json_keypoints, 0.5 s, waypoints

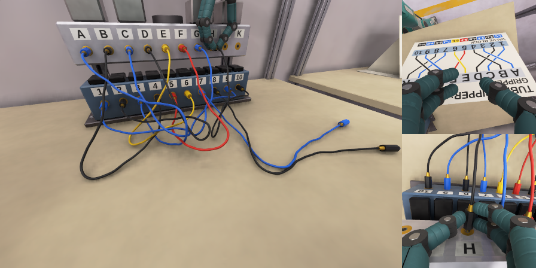R 588 -216 175, 1 8 -100, -15 99 8, 7, tips 0 -12 145, 12 13 146, -12 12 147. L 263 454 363, -1 1 -100, 30 95 1, 27, tips 0 22 146, 12 -21 147, -12 -21 147. Base. Head -20 35. Camera 190 -30 198, 77 -28 -58, -34 -94 0
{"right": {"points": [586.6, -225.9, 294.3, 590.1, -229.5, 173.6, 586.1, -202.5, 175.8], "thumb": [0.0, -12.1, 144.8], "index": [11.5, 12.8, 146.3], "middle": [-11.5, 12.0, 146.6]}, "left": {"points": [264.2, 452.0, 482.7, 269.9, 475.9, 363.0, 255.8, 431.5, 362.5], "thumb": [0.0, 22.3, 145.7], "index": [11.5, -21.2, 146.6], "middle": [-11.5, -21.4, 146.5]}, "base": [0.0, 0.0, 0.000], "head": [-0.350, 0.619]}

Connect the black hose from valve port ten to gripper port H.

{"right": {"points": [602.0, -227.9, 295.5, 605.5, -227.2, 175.1, 602.6, -207.5, 176.8], "thumb": [0.0, 6.0, 135.7], "index": [11.5, -1.1, 140.4], "middle": [-11.5, -4.0, 139.7]}, "left": {"points": [265.5, 451.9, 482.3, 271.2, 475.8, 362.5, 257.0, 431.4, 362.1], "thumb": [0.0, 21.6, 145.6], "index": [11.5, -20.6, 146.5], "middle": [-11.5, -21.5, 146.5]}}
